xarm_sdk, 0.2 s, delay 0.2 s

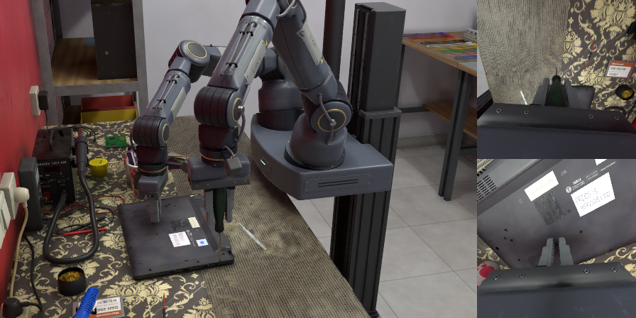R 496 211 44, 0 0 -100, 33 95 0, 9. L 396 507 195, 0 0 -100, 100 0 0, 26. Base. Camera 588 1452 747, -22 -89 -41, -97 23 1
right.set_servo_cartesian([495.9, 211.2, 44.3, -179.8, -0.1, 161.0])
right.set_gripper_position(72)
left.set_servo_cartesian([395.9, 507.1, 195.0, -179.8, -0.1, 90.3])
left.set_gripper_position(203)
base.move(0.0, 0.0, 0.0)

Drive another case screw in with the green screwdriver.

right.set_servo_cartesian([508.8, 206.5, 44.1, -179.7, -0.1, 162.3])
right.set_gripper_position(75)
left.set_servo_cartesian([395.9, 507.1, 195.2, -179.8, -0.1, 90.3])
left.set_gripper_position(0)
base.move(-0.1, 0.0, 0.0)
